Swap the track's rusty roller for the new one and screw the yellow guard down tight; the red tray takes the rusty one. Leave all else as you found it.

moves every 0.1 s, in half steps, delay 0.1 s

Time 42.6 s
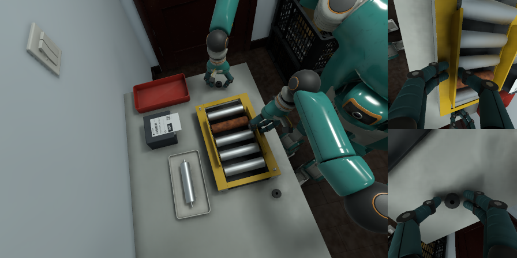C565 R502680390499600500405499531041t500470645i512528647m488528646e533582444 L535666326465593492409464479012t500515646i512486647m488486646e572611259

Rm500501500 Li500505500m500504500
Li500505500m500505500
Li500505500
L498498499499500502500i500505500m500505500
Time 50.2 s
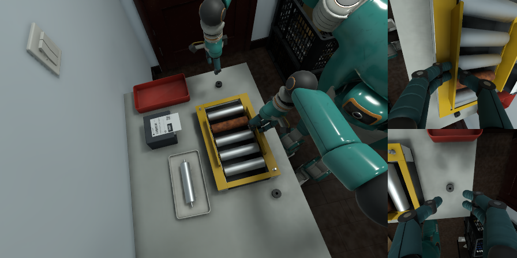C565 R499650389498600507478493597038t500472646i512527647m488527647e539576447 L534667326466594492409465479000t500510645i512492646m488493646e570597261

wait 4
L500496500
hold
hold
hold
L502488501498500506500
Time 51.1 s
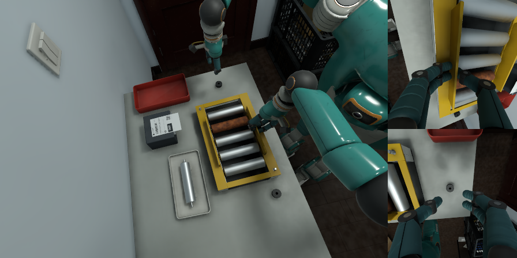C565 R499650389498600507478493597038t500472646i512527647m488527647e539575447 L534667326466594492409465479000t500510645i512492646m488493646e570597261

L502476501497500508500
L499468502499500508500
L500460500e503470499
L500438500499500504500e504456501
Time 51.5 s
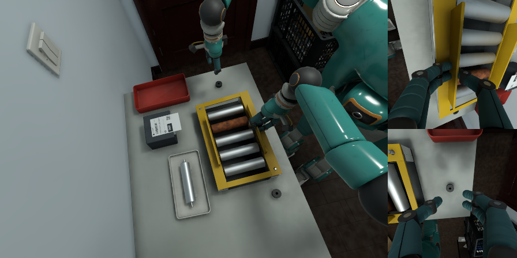C565 R499650389498600507478493597038t500472646i512527647m488527647e539575447 L534663326463592492410462479001t500510645i512492646m488493646e570594261

L500416500e506450496
L503408497499498504500e508448494
R502496501 L506412487499492502500e511450491
R501480498 L511426462499480502500e519454477
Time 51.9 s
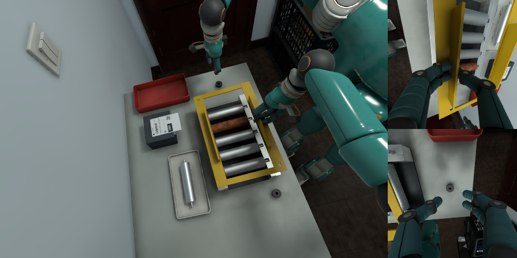C565 R499651389498600507478493597038t500472646i512527647m488527647e539576447 L534647326462592491410461479001t500510645i512492646m488493646e571584260

R501466492 L521448433499466502500e524466462
R506458464 L527468414499456504500e528476448
R515462431 L529482409499452504500e530482449
R521478402 L528492406499450502500e533488448
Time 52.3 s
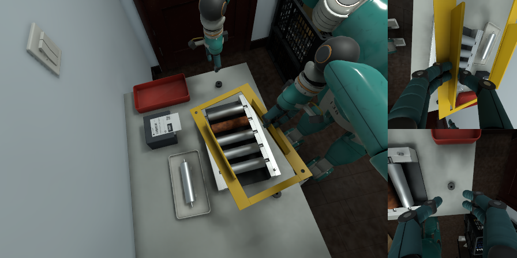C565 R499644386498600507478493597038t500472646i512527647m488527647e538575446 L538635313464592483418461459001t500511645i512493646m488493646e576577252

R524496386 L528496406499450502500e535492447
R526512380e420518411 L528500406497456501500e537496447
R526520380e424518400 L527500414497464501500e539498448
R525530384e434522395 L520498435499476502500e533500460
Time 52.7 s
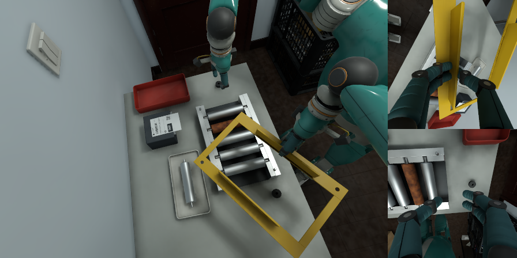C565 R504643363498600507478493597038t500472646i512527647m488527647e522579431 L545634292473592471438461432001t500511645i512493646m488493646e584575239

R524540392 L515500456497488501500e525500470
R520544418 L507500479e513496486
R512542445
R507532473 L499496502
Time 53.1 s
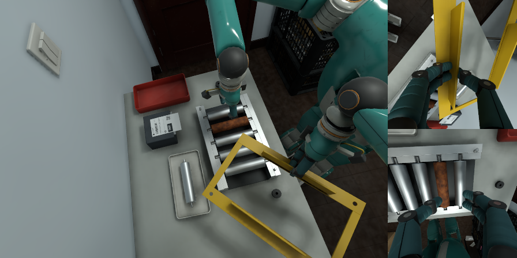C565 R509650339498600507478493597038t500472646i512527647m488527647e510585410 L548635281476592469446461425001t500511645i512493646m488493646e590576232

R503518491
R501510498
R500506500500500500500
hold
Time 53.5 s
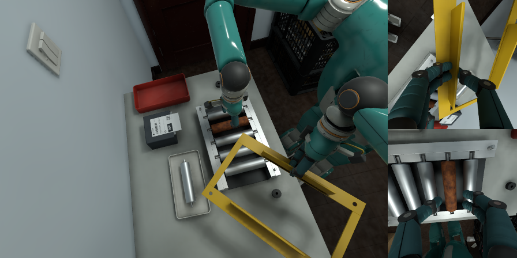C565 R510655336498600507478493597038t500472646i512527647m488527647e508588405 L548634281476592468446461426001t500511645i512493646m488493646e590575232

hold
Lt500470480m500521489
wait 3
L500500500497498501500
hold
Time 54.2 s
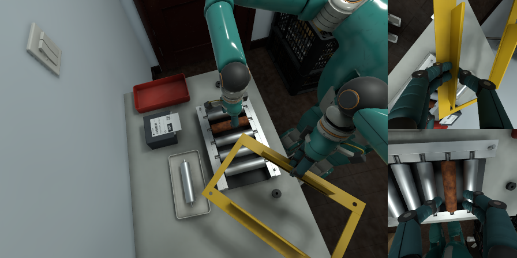C565 R510656336498600507478493597038t500472646i512527647m488527647e508588405 L548634281476592468446461426001t500511645i512493646m488493646e590575232

L502498501497500501500
hold
hold
L500498500
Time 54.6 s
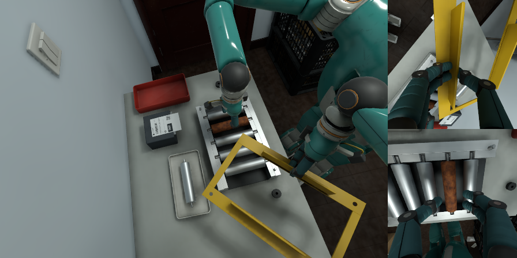C565 R510656336498600507478493597038t500472646i512527647m488527647e508588405 L548635281477592468446460426001t500511645i512493646m488493646e590576232

R500508500
R500520500
R499536497
R497550497
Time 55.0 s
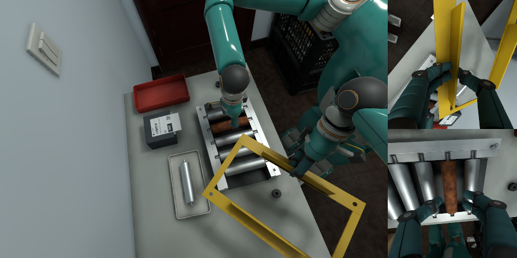C565 R510659335498600507478493597038t500472646i512527647m488527647e508589405 L548635281477592468446460426001t500511645i512493646m488493646e590576232

R497552497
R498542499
R500530500
R502520501
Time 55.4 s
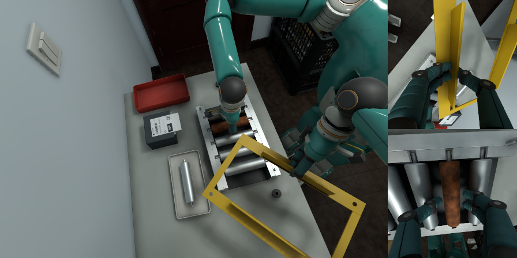C565 R509669335499600507478493597038t500472646i512527647m488527647e507594404 L548635281477592468446460426001t500511645i512493646m488493646e590576232

R502514501t500505500i500495500m500494500
R500510500
R500506500t500505500i500495500
Rt500501500i500499500m500498500
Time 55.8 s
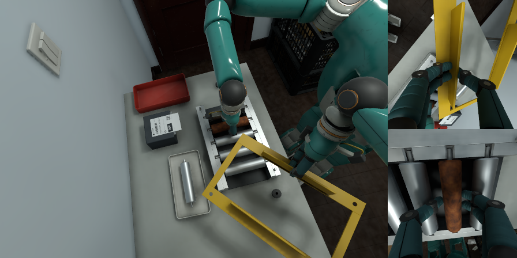C565 R509671335498600507478493597033t500475646i512525647m488525647e507596403 L548635281477592468446460426001t500511645i512493646m488493646e590576232

Rt500510497i500492498m500491497
Rt500520492i500485495m500484494
Rt500526489i500480493m500479492
hold
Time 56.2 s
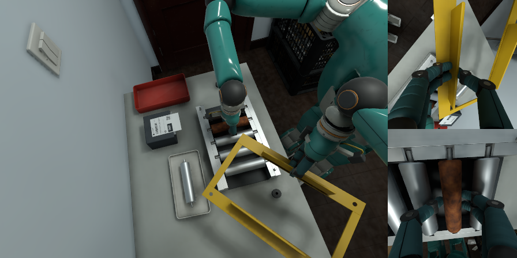C565 R509672335498600507478493597030t500476645i512523646m488523647e507596403 L548635281477592468446460426001t500511645i512493646m488493646e590576232

Rt500525489i500480493m500479493
R500496500
R500484500
R500466500
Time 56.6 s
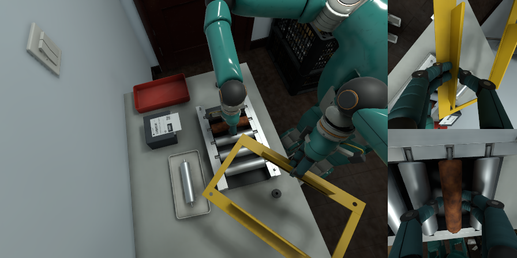C565 R509671335499600507478493597029t500477645i512523646m488523647e507596403 L548635281477592468446460426001t500511645i512493646m488493646e590576232

R500446500 Li500522488m500520490
R492436504
R471440516
R443454531e513470536
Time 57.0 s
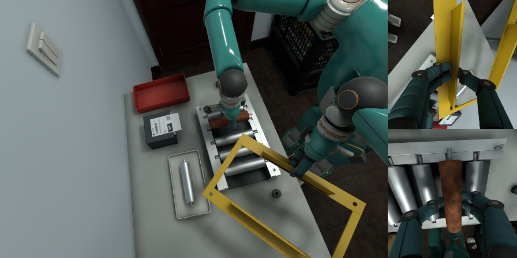C565 R508660336498600507478493597029t500477645i512523646m488523647e507591405 L548635281477592468446460426001t500511645i512493646m488493646e590576232

R418466548498500499500e517476544
R402476557496500499500e518486546
R394486561
R392492562497500501500
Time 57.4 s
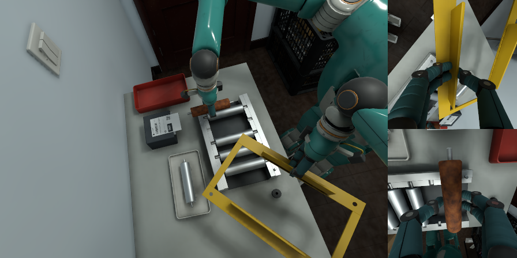C565 R489653347499600505478495597029t500477645i512523646m488523647e511586414 L548635281477592468446460426001t500511645i512493646m488493646e590576232

R394498563497500501500
R394500563497500501500
R394504561498500499500
R394508561497500501500
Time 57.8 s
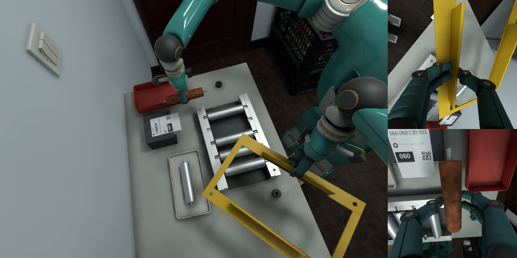C565 R466653361500600503478497598029t500477645i512523646m488523647e512588418 L548635281477592468446460426001t500511645i512493646m488493646e590576232

R394512561497500501500
R400516559497500501500
R412522548
R424528542499500502500
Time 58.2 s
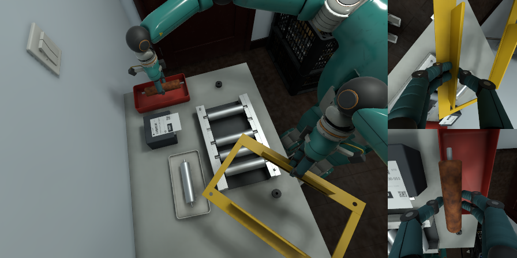C565 R444656374500600500478500598029t500477645i512523646m488523647e509592411 L548635281477592468446460426001t500511645i512493646m488493646e590576232

R450532529
R471532516
R488520504
hold
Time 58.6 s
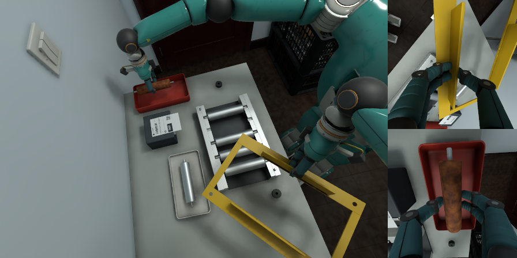C565 R434662380500600500478500598029t500477645i512523646m488523647e506599400 L548635281477592468446460426001t500511645i512493646m488493646e590576232

R500498500
hold
R500500500
R506510502
R513522506 Lt500469479m500520491
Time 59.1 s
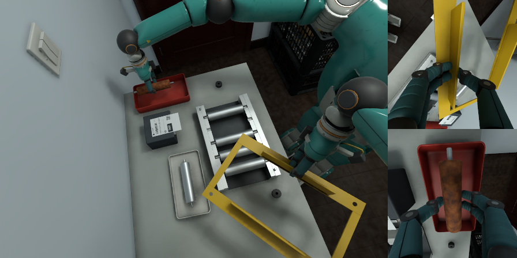C565 R434663380500600500478500598029t500477645i512523646m488523647e506599400 L548635281477592468446460426001t500511645i512493646m488493646e590576232

R514534507
R511542504
R508542503
R504534501
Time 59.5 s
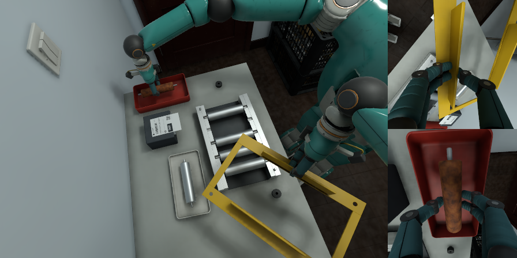C565 R436670381500600500478500598029t500477645i512523646m488523647e507602404 L548635281477592468446460426001t500510645i512492646m488492646e590576232

R502524501
R500516500
R500508500
hold
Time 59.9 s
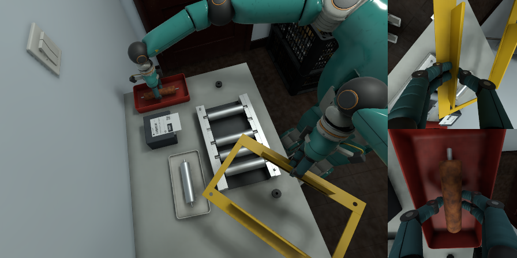C565 R437676381500600500478500598029t500477645i512523646m488523647e507605404 L548635281477592468446460426001t500510645i512492646m488492646e590576232

hold
hold
R500502500
R500506500
R502508501
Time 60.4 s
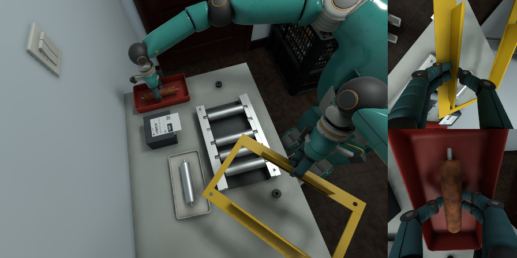C565 R436677381500600500478500598029t500477645i512523646m488523647e507605403 L548635281477592468446460426001t500510645i512492646m488492646e590576232

R502498501
hold
hold
hold
